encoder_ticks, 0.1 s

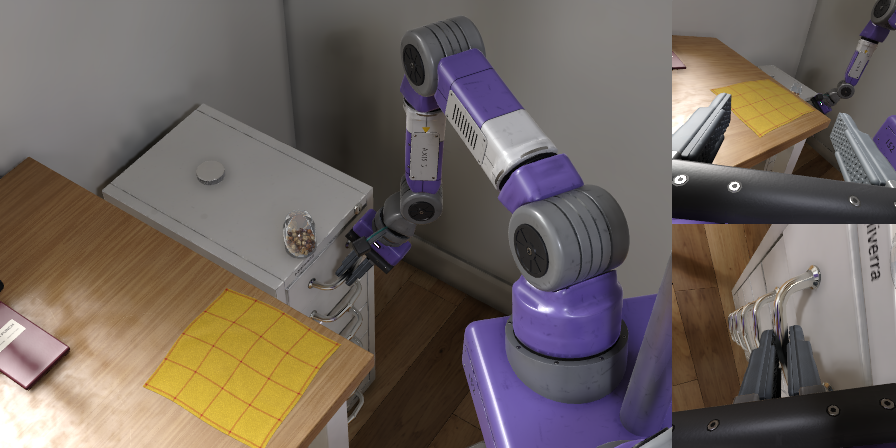R joints 71 55 -4 108 119 32 -63, 259 -514 36, 54 -6 -84, 63 -63 46, 13. L joints 21 40 4 113 63 73 31, 421 56 386, 3 -100 -9, -100 -3 5, 94. Torso joints 107. Camera 409 611 1452, -8 -66 -75, -99 16 -4
2859,2677,2002,3277,3397,2413,1332,13,2283,2503,2096,3329,2766,2874,2400,94,107

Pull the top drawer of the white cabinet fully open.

2860,2666,1989,3318,3401,2409,1330,0,2284,2503,2096,3329,2765,2874,2399,94,107
